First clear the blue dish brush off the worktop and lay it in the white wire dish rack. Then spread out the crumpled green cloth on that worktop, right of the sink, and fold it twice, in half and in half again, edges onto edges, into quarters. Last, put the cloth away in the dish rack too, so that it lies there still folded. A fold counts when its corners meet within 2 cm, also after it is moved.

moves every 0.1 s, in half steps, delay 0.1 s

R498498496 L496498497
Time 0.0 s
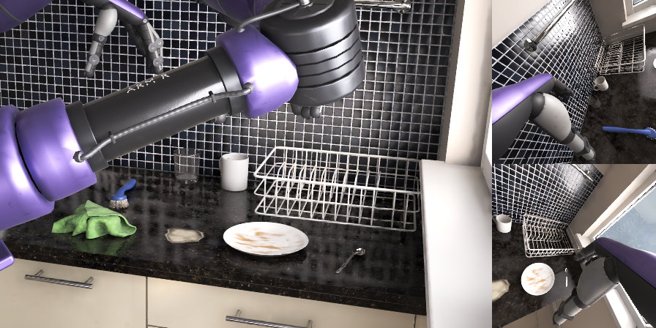C516 R512563592500600500585500553168t526482716i537682718m507683719r478684713l451681680e520515459 L417564725500600500416500446168t526519716i537317718m507317719r478316713l451319680e290562705

R497500499 L497498499
Re503512510 Le522502504
Re505508509 L497500499e519496501
Re505504509 Le514492502
Re505500506 Le512488501
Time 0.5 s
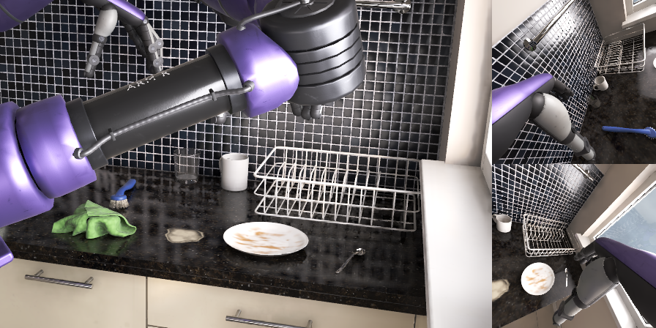C516 R512563593500600500585500553168t526482716i537682718m507683719r478684713l451681680e520514459 L417564725500600500416500446168t526519716i537317718m507317719r478316713l451319680e288560704

R496502497e505500506 Le509486500
Re505496504 L499500498e506480499
Re505496506 Le506480499
Re505492506 Le504476498
Re506490503 Le502472499
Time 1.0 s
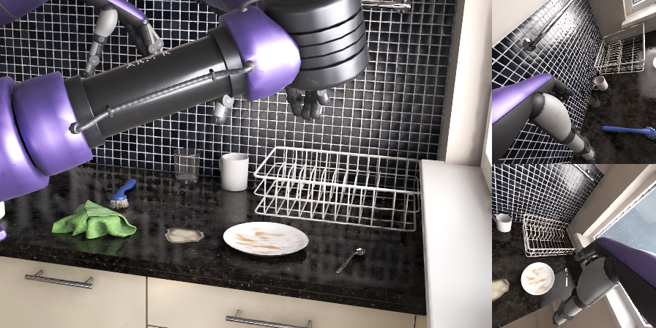C516 R512563593500600500584500554168t526482716i537682718m507683719r478684713l451681680e521509458 L417564725499600500415499447168t526519716i537317718m507317719r478316713l451319680e283553703

Re505492506 Le504474498
Re505492504 Le505474497
Re505492504 Le506474499
Re505494506 Le509476500
R496496497e505492506 Le509474500
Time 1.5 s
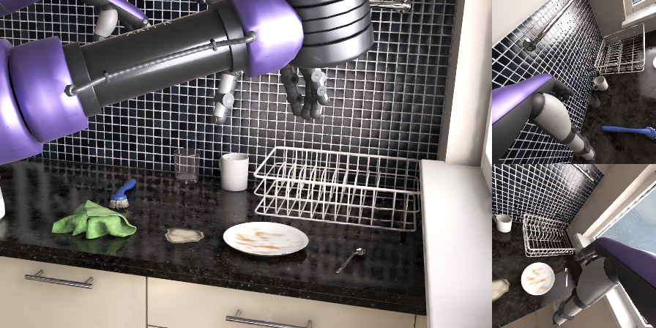C516 R512564592500600500584500554168t526482716i537682718m507683719r478684713l451681680e521503457 L417564725499600500416499446168t526519716i537317718m507317719r478316713l451319680e277544701

Re505492506 L497496499e510476502
Re504496507 Le515482503
Re504500507 Le518488504
R499498498
Re502504508 L497494499e523496506
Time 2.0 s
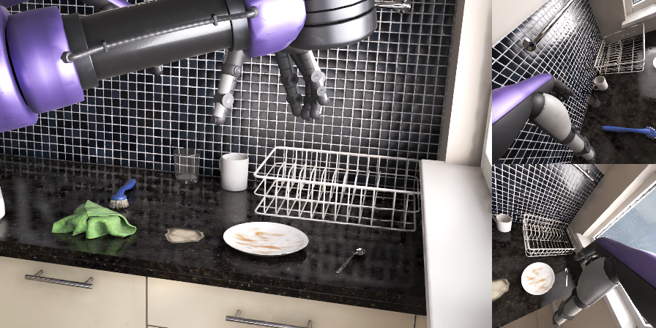C516 R512564592500600500584500554168t526482716i537682718m507683719r478684713l451681680e522498457 L417564725499600500416500446168t526519716i537317718m507317719r478316713l451319680e273536699

R496496497 Le526500507
hold
hold
hold
hold
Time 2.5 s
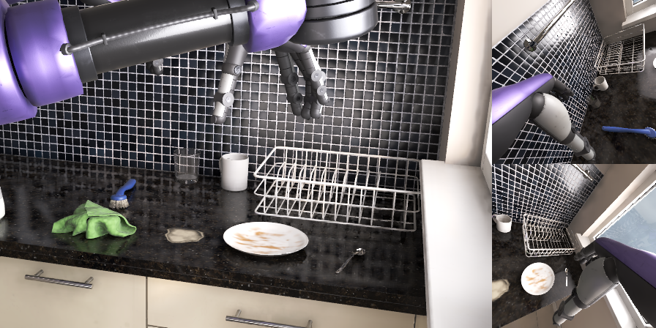C516 R512564592500600500585500553168t526482716i537682718m507683719r478684713l451681680e522498457 L417564725499600500416500446168t526519716i537317718m507317719r478316713l451319680e273535699

hold
hold
Li501500500r500503500
Li502500500m501500500r500534500l501514507
Li504500500m503500500r501589476l506562509
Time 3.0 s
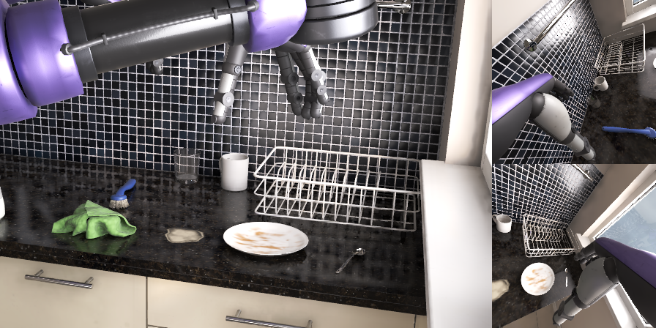C516 R512563592500600500585500553168t526482716i537682718m507683719r478684713l451681680e522498457 L417564725500600500416500446168t526519716i538318718m507317719r478325713l451322681e273535699

Lm504500500r504607424l512605475
Lr503571409l510593430
Lr502524438l506545420
Li501500500r501502480l501508453
Lr501500496l500499482
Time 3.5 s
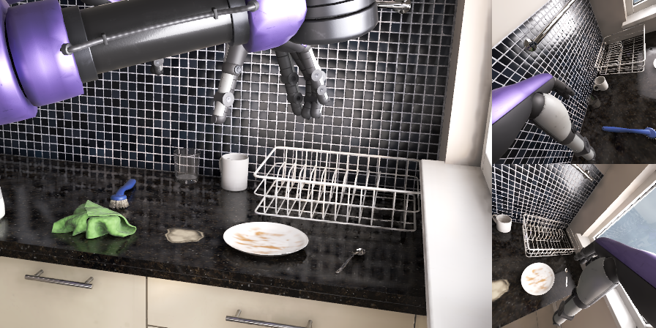C516 R512563592500600500585500553168t526482716i537682718m507683719r478684713l451681680e522498457 L417564725500600500416500446168t526519716i541318718m511317719r482431623l462432611e273535699

R496498497 L498500496t500496501i500507501m500504500r501499493l501499493
R493504495500492500500 L498512492500504500500t500488502i500515501m500512500
R487514493500484500500 L500526487500508500500i500514500m500512500
R485524492500476500500 L502542478500512500500t500487500i500511500m500512500
R481530490500470500500 L504552473499516498500t500490500i500512500m500512500
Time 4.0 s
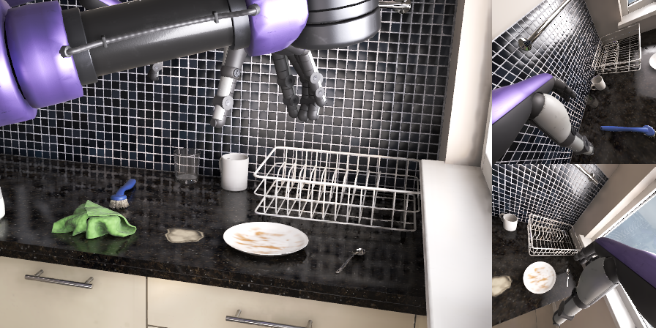C516 R510567591500600499578500563168t526481716i537682718m507683719r478684713l451681680e523500454 L418569722499600500413499451147t527506718i541334719m511330719r483430616l463431604e271535699

R480532488503466501500 L504560469499518498500t500490499i500513500m500512500
R477532487503466501500 L504562469501518497500t500489500i500512500m500512500
R479532486501466502500 L504562469501518497500t500489500i500512500m500512500
R478534489501464502500 L502564470499518498500t500488500i500512500m500512500
R479536491502464504500 L503564471497518499500t500489500i500512500m500512500
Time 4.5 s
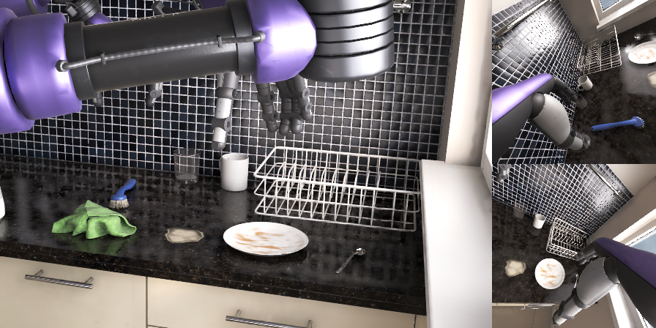C516 R505576589501600499552500585168t526481716i537682718m507683719r478684713l451681680e527509443 L420587714499600501405499468110t527488718i541355719m511350719r483430616l463431604e266537697

R480536488502466504500 L504564469499518498500t500490500i500512500m500512500
R480534488503466501500 L506562468499518498500t500490500i500512500m500512500
R479534486503466501500 L504564469499518498500t500490500i500512500m500512500
R477534487501466502500 L504564469499516498500t500490500i500512500m500512500
R480534488501468502500 L504564469498516496500t500490500i500505500m500512500
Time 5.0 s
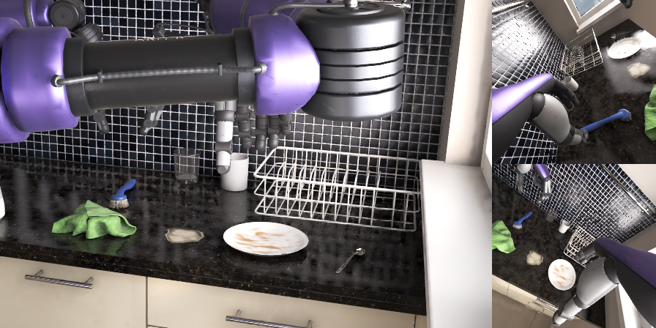C516 R500586586501600500520500598168t526481716i537682718m507683719r478684713l451681680e528518435 L421605706499600501401499485075t527472718i541373719m511369719r483430616l463431604e265540696

R481532490501470502500 L505558470499516498500t500490500i500504500m500505500
R481528490501472502500 L502552474499516498500t500490500m500505500
R485522492501478502500 L501540481499512498500t500497499i500504499m500502499r500500498l501500499e529524508
R490514494501486502500 L498526488499506498500t499499500i500501500m500502500r500500499l501500500
R495506496 L499508494t500497500i500502500m500501500
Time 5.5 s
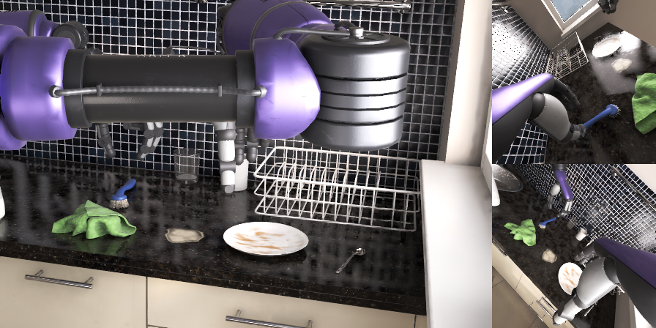C516 R496593584501600500496500600168t526481716i537682718m507683719r478684713l451681680e529524432 L423618700500600500400500497058t527462717i541379719m511377719r483430615l463431603e266542696

L498500496t500489498i500504499m500504499r500499496l500500497
Lt500499500i501500500m500501500r500499500l500500501
Lt500501500i500498500r500500501
Lm500498501
hold
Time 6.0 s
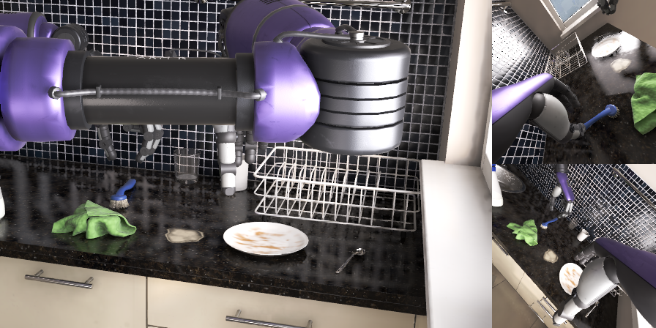C516 R496594584500600500496500600168t526481716i537682718m507683719r478684713l451681680e529525432 L423618700500600500400500497054t526459717i541378719m511378719r483430616l463432604e266542696

R495496496
R494496497 L495496498
hold
hold
hold
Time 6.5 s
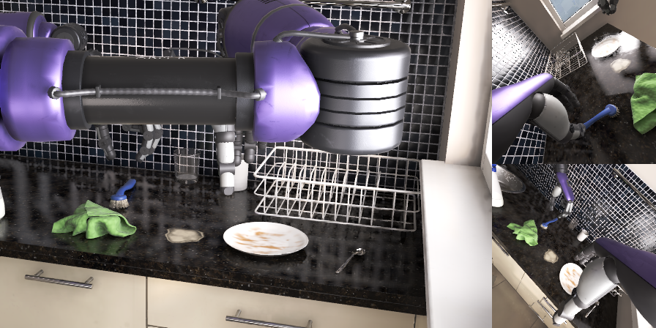C516 R496593584501600500496500600168t526481716i537682718m507683719r478684713l451681680e529525432 L423618700500600500400500497055t527459717i541378719m511378719r483430616l463432604e265542696

L499520498500504500500
L499540498500506500500
L498558496500506500500
L499558498500506500500
L498548496
